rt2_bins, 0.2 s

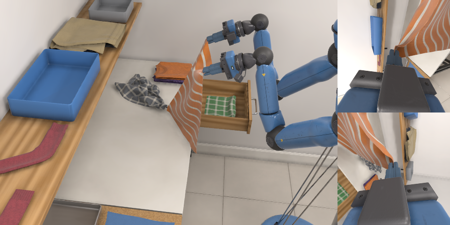R 615 -322 1232, 89 19 -41, 40 9 91, 2. L 578 -64 1231, 91 6 -41, -41 -3 -91, 2. Base. Camera 368 1289 2083, 20 -76 -62, -96 -27 2

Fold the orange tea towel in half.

0 134 123 112 127 131 128 255 133 123 113 127 131 128 255 128 128 128
